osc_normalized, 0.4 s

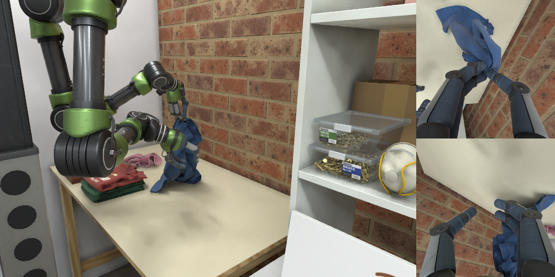R 410 -97 211, 62 7 -79, -55 75 -37, 31, tips 0 -25 145, 12 23 146, -12 24 147. L 511 83 333, 38 14 -92, 86 31 40, 0, tips 0 8 145, 12 -5 147, -12 -4 146. Base. Camera -195 -948 587, 61 75 -27, 77 -63 0

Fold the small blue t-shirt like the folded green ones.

[0.027, 0.292, 0.089, 0.271, -0.266, -0.192, 0.50, 0.000, 0.000, 0.000, 0.000, 0.000, 0.000, 0.000, 0.000, 0.000, 0.000, 0.000, 0.000, 0.000, 0.000, 0.000, 1.00, 0.000, 0.000, 0.000, 0.000, 0.000, 0.000, 0.000, 0.000, 0.000, 0.000, 0.000, 0.000]
